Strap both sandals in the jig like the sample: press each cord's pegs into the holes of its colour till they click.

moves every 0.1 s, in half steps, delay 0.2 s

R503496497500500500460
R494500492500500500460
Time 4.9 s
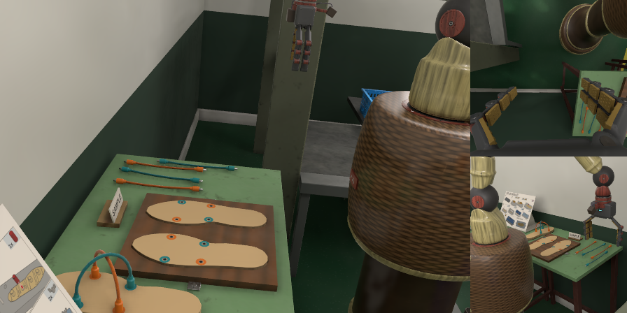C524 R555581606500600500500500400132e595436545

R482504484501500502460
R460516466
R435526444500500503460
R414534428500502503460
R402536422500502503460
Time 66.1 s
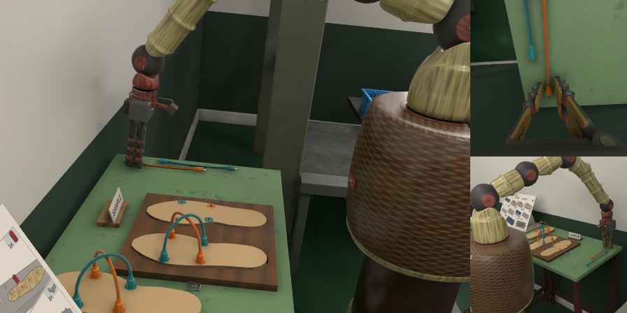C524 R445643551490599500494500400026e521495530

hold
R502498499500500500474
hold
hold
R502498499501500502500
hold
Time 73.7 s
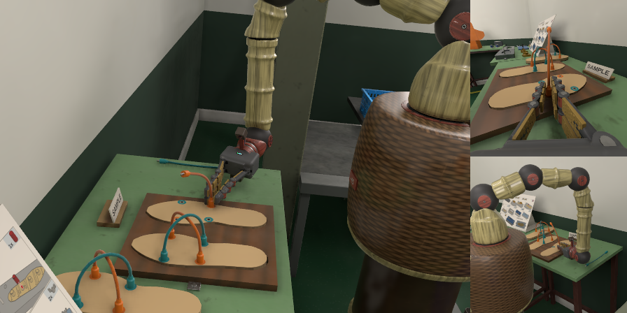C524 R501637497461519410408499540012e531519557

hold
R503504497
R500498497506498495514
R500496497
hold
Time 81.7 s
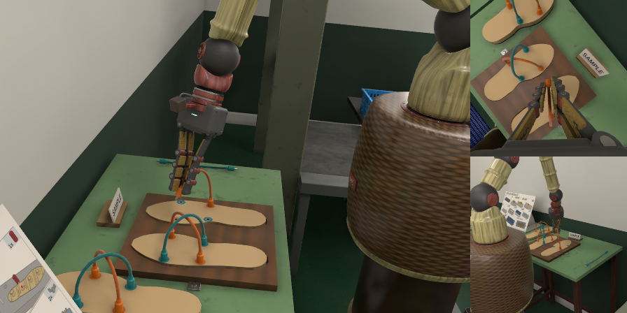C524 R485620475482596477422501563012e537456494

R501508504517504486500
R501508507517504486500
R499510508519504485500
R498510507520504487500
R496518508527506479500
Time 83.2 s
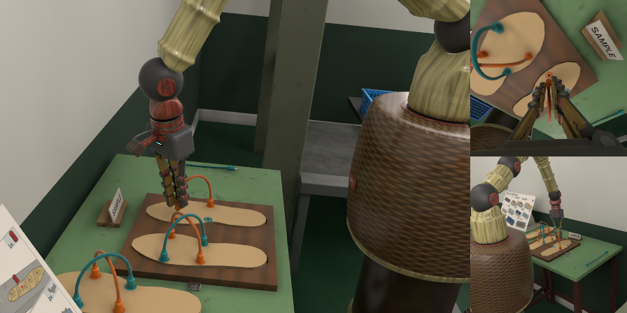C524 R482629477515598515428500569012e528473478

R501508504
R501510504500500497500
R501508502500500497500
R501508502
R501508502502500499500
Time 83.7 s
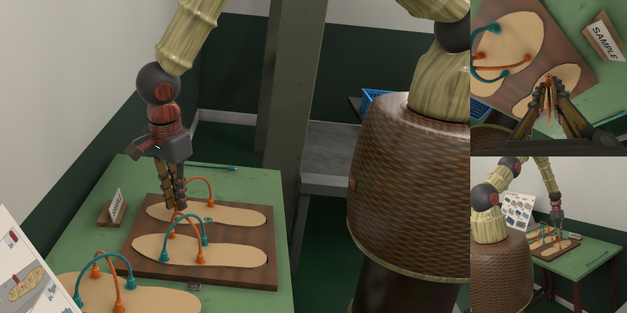C524 R482631477516597516428501569012e527475478

R503508503
R503506503
R503506503
R503506503
R504510502
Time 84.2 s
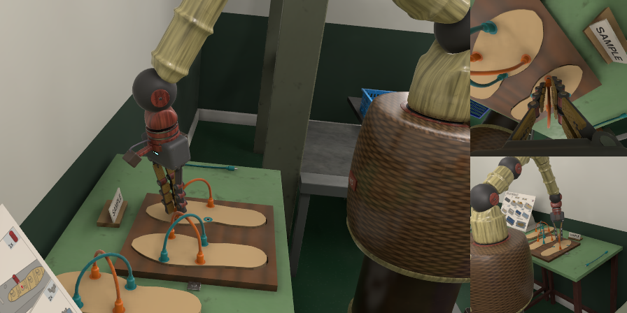C524 R482634477518597517428501570012e526478477

R504512502
R505514503
R505514503
R508516504
R508520504
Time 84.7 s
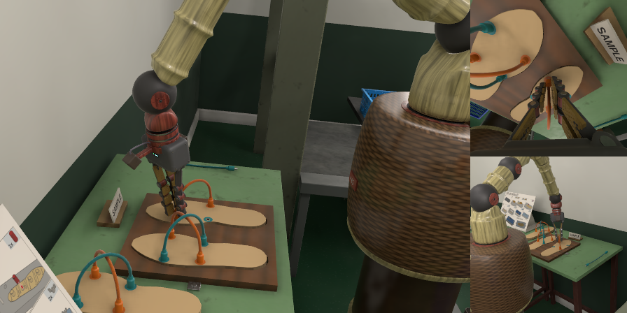C524 R482635477517597517428501570012e525479477

R509522505
R511518507
R512520506
R512522506
hold
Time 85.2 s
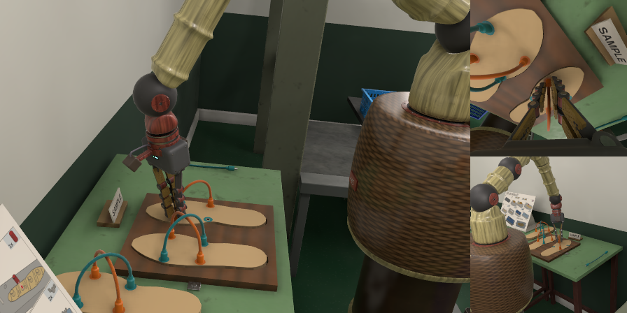C524 R482636477517597517428501570012e525480477

hold
R505510503
R501500502500500497514
R498498501
hold
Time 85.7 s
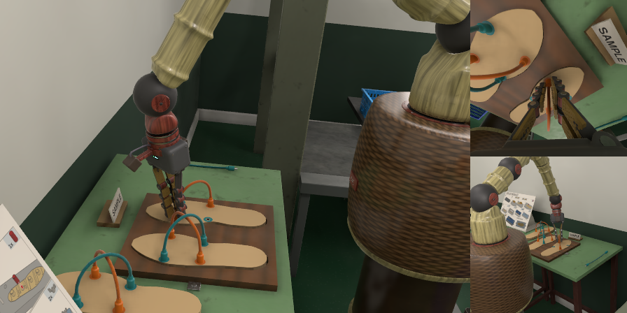C524 R482636477518597517428501570012e525480477

hold
hold
hold
R504492502
R502482499
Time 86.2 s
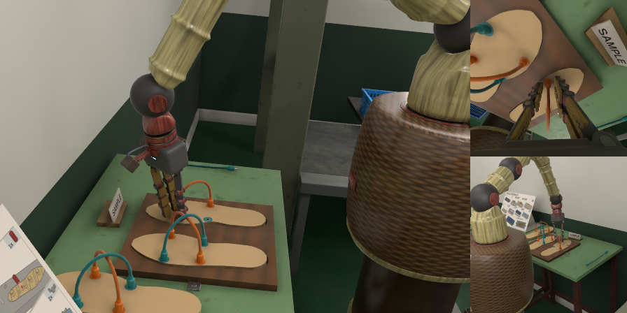C524 R481636477518597517428501570026e525480477

R499464498498498501500
R493438498498488501500
R488418502498476501500
R486418511498462501500
R486432524498452501500
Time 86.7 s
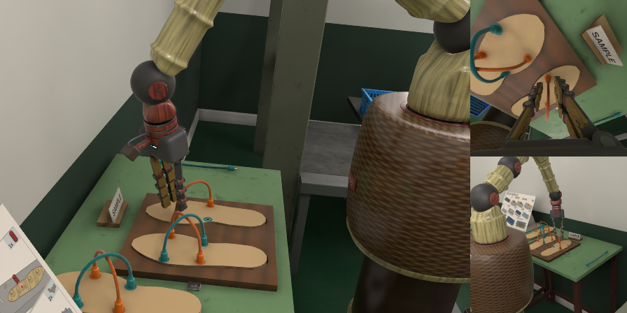C524 R480628476517597517425501566026e527475477

R485454542498442501500
R484470557498436501500
R484486572497432500500
R482496583497432500500
R485506594496432501500
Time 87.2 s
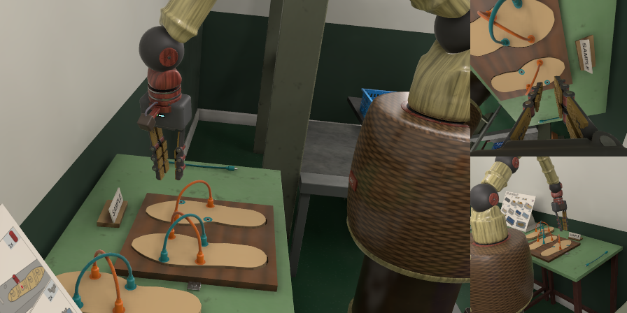C524 R476615485506598521403501524026e534463481

R486510598496432501500
R489516601497434500500
R490520603497436500500
R490522606497438500500
R491522607496438498500
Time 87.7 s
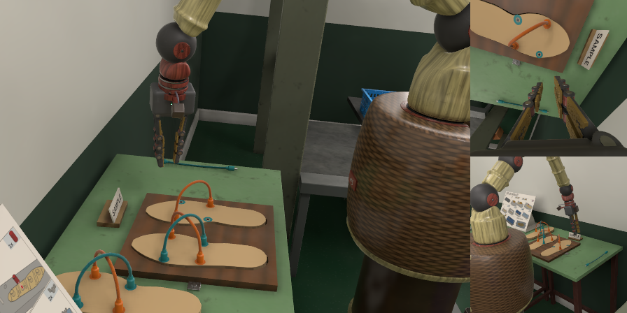C524 R472618509495598517406501466026e533461496

R491524604497438497500
R492524602499436498500
R495526599499434498500
R494526597497432497500
R494530592499430496500
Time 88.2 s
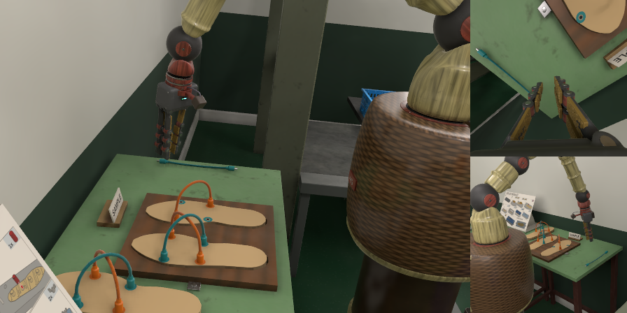C524 R470625535489599509438500422026e531466516

R494532582500432497500
R496534562500442497500
R498532542500456500500
R499524521500474500500
R501514507503488500500
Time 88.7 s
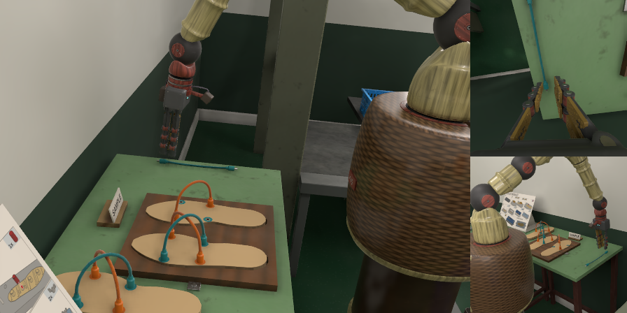C524 R468634556490599501487500401026e530476533

R502504499503496500500
hold
hold
hold
R499504498500502500500
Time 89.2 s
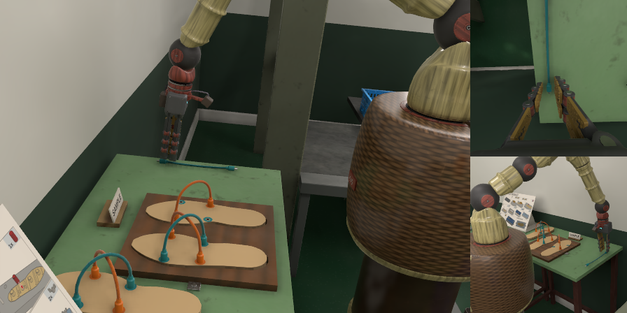C524 R468638557490599501496500400026e529480536

R495512497
R496518495500502500500
R499518498
R504514499
R503508500
R502502499
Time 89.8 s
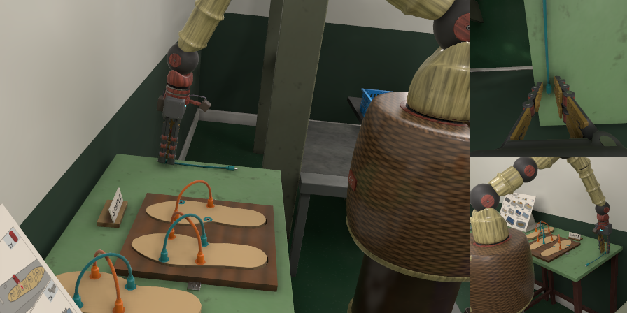C524 R467641557490599501495500400026e527483536

hold
hold
R503498497500500500496
R502496499500500500474
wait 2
R503496497
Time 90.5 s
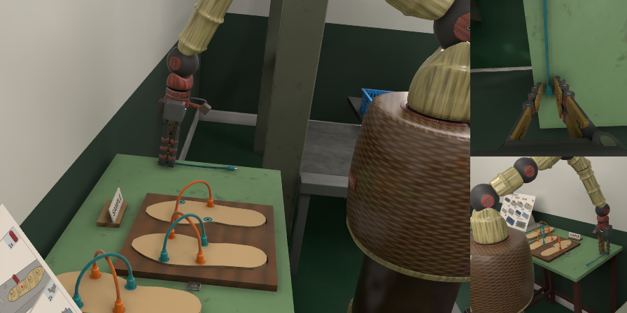C524 R467643557490599500495500400026e527484537

hold
hold
hold
hold
R502494499
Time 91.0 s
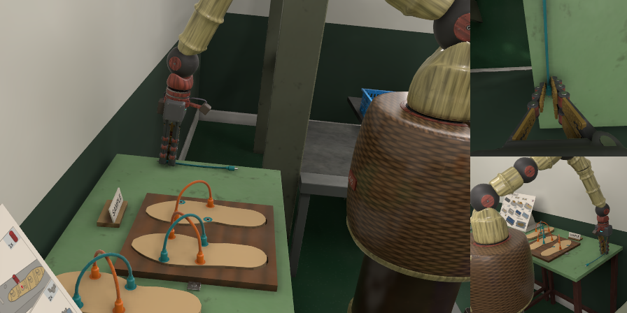C524 R467643557490599501495500400012e527484536

R502482499
R502462499
R502430499500500497500
R503402500501502494500
R503382503500504487500
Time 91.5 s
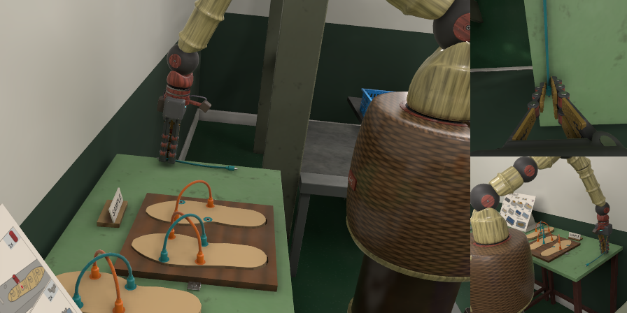C524 R467640557490599501495500400012e528482536

R504378505498506481500
R503388503497510471500
R504406502497516464500
R507434492496522460500
R510458484493528459500
